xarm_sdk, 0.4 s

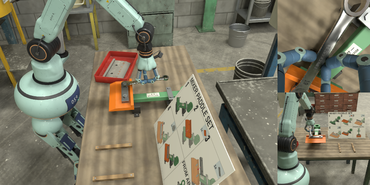R 462 30 104, 1 0 -100, 41 -91 0, 15, tips 0 -23 135, 8 9 129, -8 9 129. Base. Camera 683 -879 783, -22 75 -62, 97 24 -4
arm.set_servo_cartesian([461.7, 30.3, 103.6, 179.8, -0.2, 24.2])
arm.set_gripper_position(89)
arm.move_thumb(0.0, -22.7, 134.9)
arm.move_index(7.5, 8.7, 128.8)
arm.move_middle(-7.9, 9.1, 128.6)
base.move(0.0, 0.0, 0.0)

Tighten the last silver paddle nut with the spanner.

arm.set_servo_cartesian([465.5, 34.1, 103.4, 179.7, -0.4, 24.3])
arm.set_gripper_position(0)
arm.move_thumb(0.0, -14.7, 130.9)
arm.move_index(9.7, 3.7, 128.0)
arm.move_middle(-9.0, 5.1, 127.6)
base.move(0.0, 0.1, 0.0)
